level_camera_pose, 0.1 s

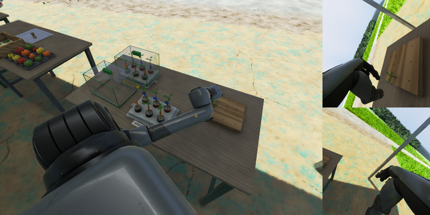R 551 126 -26, 0 100 0, 78 0 62, 96, tips 17 -13 122, 29 106 123, 6 107 125, -18 107 121. L 254 562 530, 2 85 53, -89 26 -38, 13, tips 17 -26 124, 25 -67 125, 6 -44 75, -13 -40 67. Base. Head 52 50. Camera 1517, 0 77 64, 100 0 0
R638532243500600500578500562096t500500500i500500500m500500500r500500500 L563640383502585553411526462013t500500500i500500500m500500500r500500500 B500500500 E500500

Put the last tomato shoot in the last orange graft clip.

L574646384506585552408526469013m500500499
